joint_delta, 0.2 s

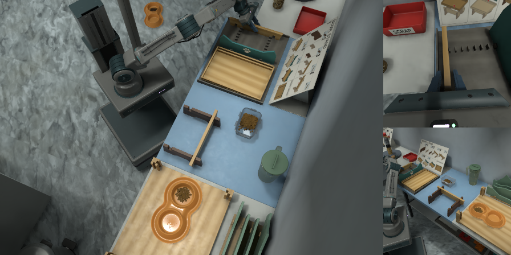R joints -70 62 41 57 -80 66 -90, 205 748 46, 54 34 -77, 52 -85 -1, 28. Torso joints 391. Base. Camera 1022 -195 1502, -34 20 -92, 57 82 -4

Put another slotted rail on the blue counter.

R500498497504496499505472 B500500500
